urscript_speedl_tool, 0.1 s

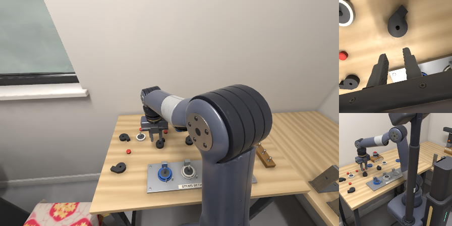R -61 492 433, 1 100 -1, 100 -1 9, 28. Base. Camera 584, 0 62 79, 100 0 0

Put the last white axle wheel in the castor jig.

speedl(in_tool([0.171, -0.165, 0.018, 0.00, 0.00, 0.00]), a=5)
rq_move(190)
set_base([0.000, 0.000, 0.00])
